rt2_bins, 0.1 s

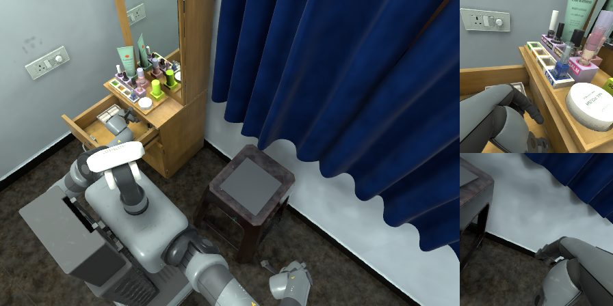R 338 -469 132, 0 0 -100, 97 -25 0, 96, tips 17 -13 122, 29 106 123, 6 107 125, -18 107 121. L 379 541 110, 65 -13 -75, 3 -98 19, 11, tips 16 -27 124, 25 -65 125, 6 -44 75, -13 -40 66. Base. Camera -47 -330 1365, 43 28 -86, 68 -72 11

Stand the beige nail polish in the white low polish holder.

0 128 128 128 128 128 128 0 128 128 128 128 128 128 128 128 128 128 128 128 133 123 126 126 125 131 227 128 128 128 128 128 128 128 128 128 128 128 128 128 128 128
